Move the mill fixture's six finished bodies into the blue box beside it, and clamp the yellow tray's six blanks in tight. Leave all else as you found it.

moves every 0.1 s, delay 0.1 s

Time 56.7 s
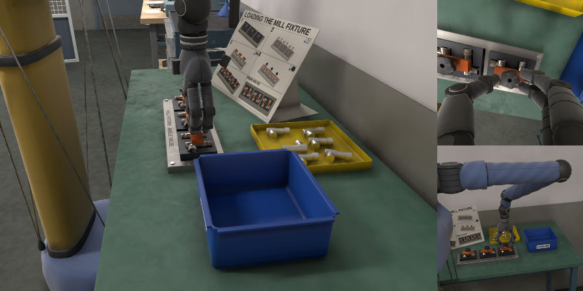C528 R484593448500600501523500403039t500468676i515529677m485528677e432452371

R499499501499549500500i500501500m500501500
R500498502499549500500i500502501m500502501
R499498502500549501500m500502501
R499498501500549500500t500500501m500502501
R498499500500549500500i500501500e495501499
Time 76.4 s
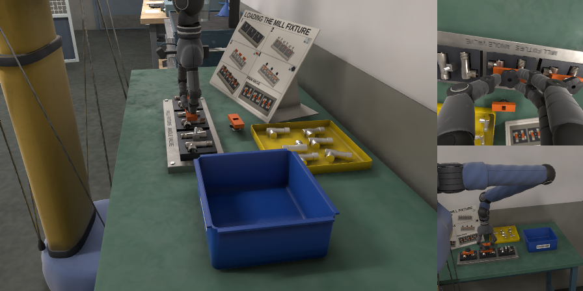C528 R479594482500600500469500595028t500471676i515522678m485520678e462463386

R500498500500449499500
R500498500500450500500e499496499
R500498500499451500500
R500498500499450499500
R501498500500450499500e497496498
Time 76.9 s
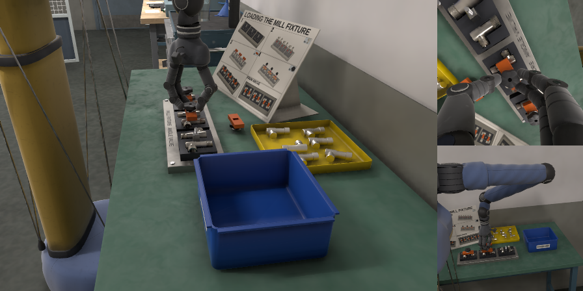C528 R479594482499600500406499533028t500472676i515522678m485521678e463462386

R501498500500450499500
R501498500500450499500
R501498501500450499500e498496498
R501498501500450499500
R501498501500450500500
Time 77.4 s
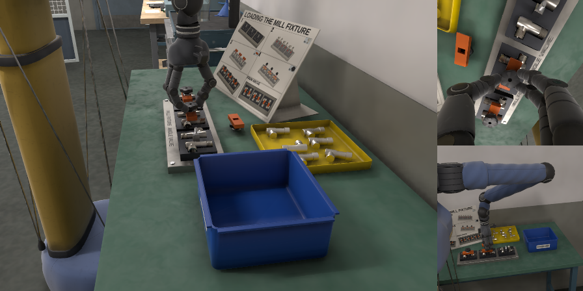C528 R479594482500600500416500445028t500472675i515523678m485521678e464461387

R502498501500450500500e497497496
R502498501501450499500
R502498501501450499500t500521493i500481493m500480493e496495497
R501498502500450499500
R502497502500450499500
